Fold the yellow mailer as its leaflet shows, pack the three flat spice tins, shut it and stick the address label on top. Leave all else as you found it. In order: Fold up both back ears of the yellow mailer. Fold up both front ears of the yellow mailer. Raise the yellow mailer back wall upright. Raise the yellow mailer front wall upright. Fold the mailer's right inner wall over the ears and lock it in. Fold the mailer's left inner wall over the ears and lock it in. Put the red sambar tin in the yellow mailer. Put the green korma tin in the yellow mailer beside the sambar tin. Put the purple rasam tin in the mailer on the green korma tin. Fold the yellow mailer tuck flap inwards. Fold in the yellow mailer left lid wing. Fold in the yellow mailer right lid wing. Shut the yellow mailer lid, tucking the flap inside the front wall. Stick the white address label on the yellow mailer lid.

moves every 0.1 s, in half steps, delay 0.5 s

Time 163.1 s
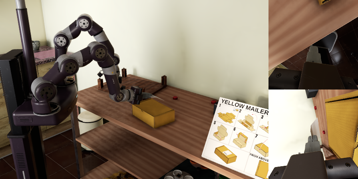C521 R517667662582524552480597487000e447589620 L461677687494600500496500400000e425562685

R496544505500498500500 L608506485479472486500
R496544505 L609506487478472485500
R494540501 L608504485478472485500
R492534498 L606504486478472485500
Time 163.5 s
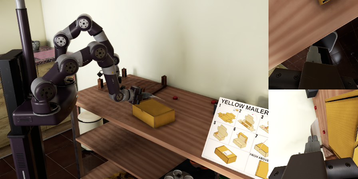C521 R517668662582524552480597487000e448590621 L464677687495600498499498400000e427563685

R492530498 L608504485478472485500
R494530497 L611504486478472485500
R495530496 L611504486480472484500
R495528496 L611502488479472482500
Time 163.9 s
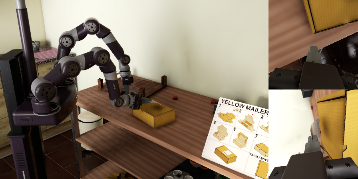C521 R516676663581524553480597487000e450596622 L484679684505599485515485402000e435568687

R494516497 L609502487477472483500
L601502489480474484500
L564500493487482489500
L525498496
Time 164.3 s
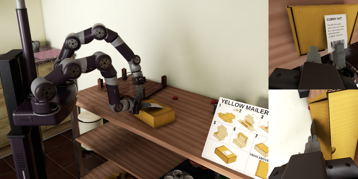C521 R515683663581524553480597487000e452603623 L506680681518595473532468411000e444577690

hold
hold
R499498498
hold
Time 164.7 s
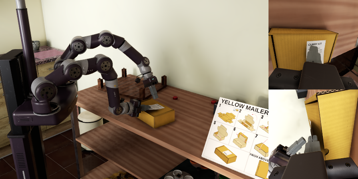C521 R515687663581524553480597487000e452606624 L529681679533587464543452424000e454589692

L499498498
R501500497 L500498496
hold
hold
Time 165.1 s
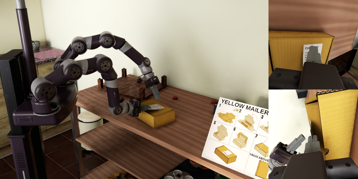C521 R515686663581524553480597487000e452606624 L529681679534587464544451424000e454589692

hold
R500496500 L507508483
R501496502 L517520468
R503498501 L521526464
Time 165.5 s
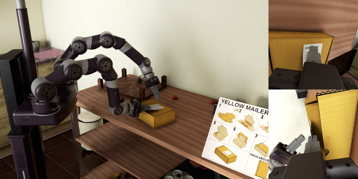C521 R515687663581524553480597487000e452607624 L530681679534587464544451424000e454590692

R503498501 L519524467
L509522479
L501520490
R497498499 L499518498
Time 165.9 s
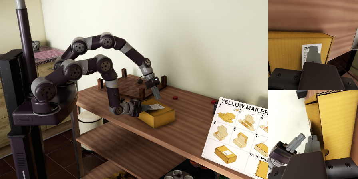C521 R516687663581524553480597487000e452606624 L531683677534587464544451424000e455590692

L497516499
L497512499
hold
hold
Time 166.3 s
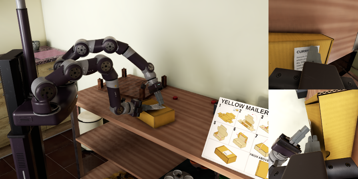C521 R516687663581524553480597487000e452607624 L534689671534587464544451424000e459597688

R499498498500500500510
R499498498500500500509
hold
hold
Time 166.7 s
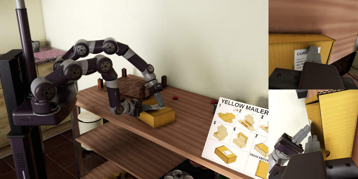C521 R516687663581524553480597487000e453607624 L534690671535586463543451424000e459598689

R493496495
R485494490
R474490482
R463488474
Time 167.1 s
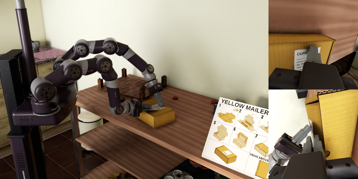C521 R516687663581524553480597487008e453607624 L534690671535586463543451425000e459598689

R452484469 L497504499
R441482462 L497492499
R440476460 L480486488507500505500
R448468467 L452488469518498513500
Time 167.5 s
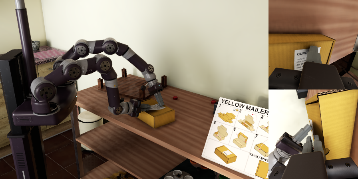C521 R513686661581524553480597487008e452605623 L534690671535586463543451425000e459598689

R463470477 L444496464521498514500
R482482487 L467510477
L490516494
L500516500
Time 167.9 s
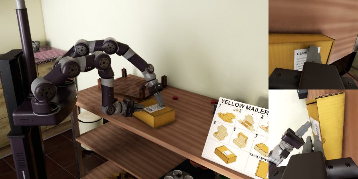C521 R504683655581524553480597487008e451601622 L534689671534587464544451424000e459598689

L499510503
hold
L498502501
L497490499
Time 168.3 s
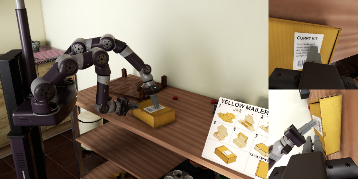C521 R498678651581524553480597487008e449596620 L526690666528592474547463420000e457592682

L481484490507498505500
L452486469518498513500
L444496464521498514500
L467510477
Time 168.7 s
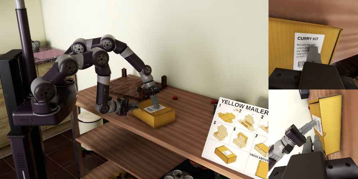C521 R498679651581524553480597487008e449597620 L526690666528592473547462420000e457593682

L490518494
L498518501
L498508501
hold
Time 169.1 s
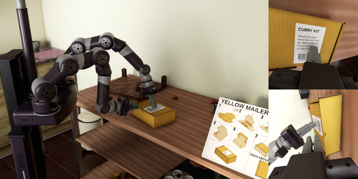C521 R498679651581524553480597487008e449596620 L521689663523595481550471418000e455589679

hold
L498488501
L498474501
L497474499
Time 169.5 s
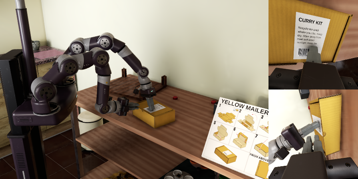C521 R498679651581524553480597487008e449596620 L518691661521596484551475418000e455589676

hold
hold
hold
R502494492500500500540 L500474500500500500540
R505490488500500500540 L496452505500500500540
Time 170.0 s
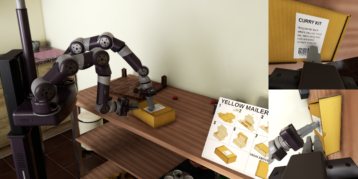C521 R498679651581524553480597487008e449596620 L519688661521596484551475418000e454586676

R508486485500500500540 L480446527500500500540
R507486483500500500523 L462454552501500502530
R508486485 L453460569
R508486485 L450464575
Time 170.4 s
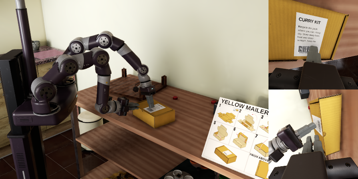C521 R498679651581524553480597487008e449596619 L518687661521596484551475418000e453585676

R508486485 L447468574
R508488485 L449468571
R504492491 L467480545
L484492517
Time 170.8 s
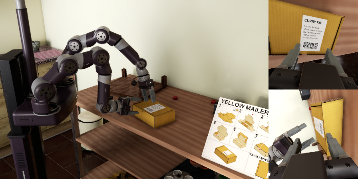C521 R500676648581524553480597487070e450594616 L514677668521596484551475418070e447576681

R499498498
hold
hold
hold
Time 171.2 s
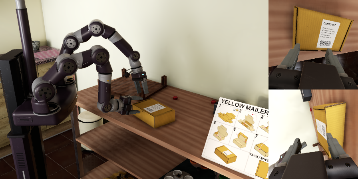C521 R502674645581524553480597487070e450592613 L505671682521596484551475418070e440570687

hold
R496496500 L497498499
hold
hold
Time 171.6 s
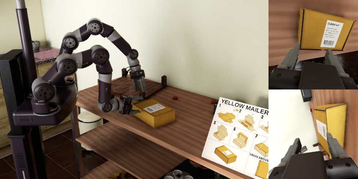C521 R502674645581524553480597487070e450592613 L503670684520597484551475418070e439569688

hold
hold
hold
hold
hold
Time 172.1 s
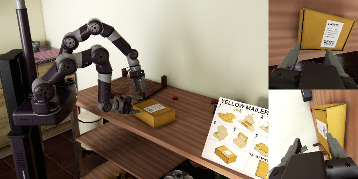C521 R502674645581524553480597487070e450591613 L503670684520597484551476418070e439569688

hold
hold
hold
hold
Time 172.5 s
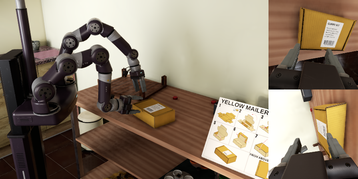C521 R502674645581524553480597487070e450591613 L503670684520597484551476418070e439569688

hold
hold
hold
hold
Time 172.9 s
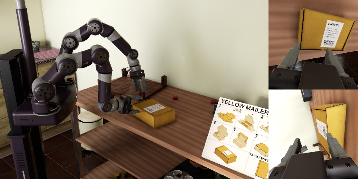C521 R502674645581524553480597487070e450591613 L503670684520597484551476418070e439569688

done
